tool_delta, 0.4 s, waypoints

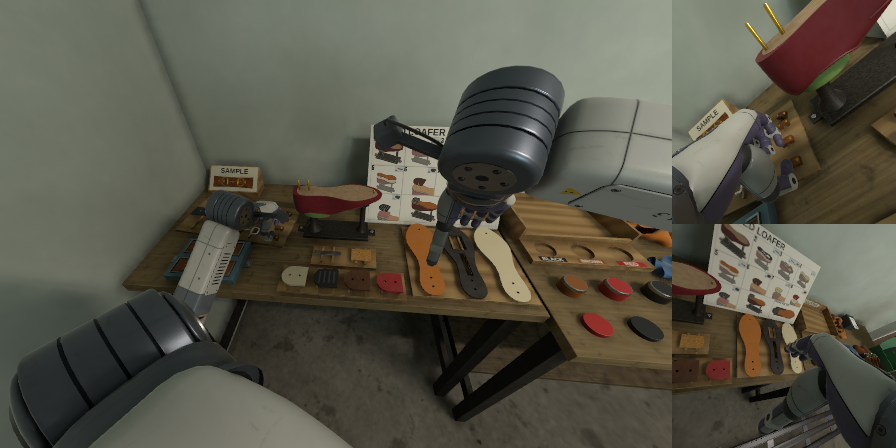R 176 270 277, 0 100 0, 61 0 79, 96, tips 15 -12 123, 21 106 124, 4 106 125, -13 107 122, -28 104 102. L -182 493 524, 3 99 14, -16 14 -98, 10, tips 17 -29 106, 18 -65 108, 6 -44 74, -10 -40 66, -22 -39 59. Base. Head 38 42. Camera 532, 0 66 75, 100 0 0

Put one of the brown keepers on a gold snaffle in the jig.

R500500500 L500506532500500500499t500500500i500500500m500500500r500500500l500500500 B500500500
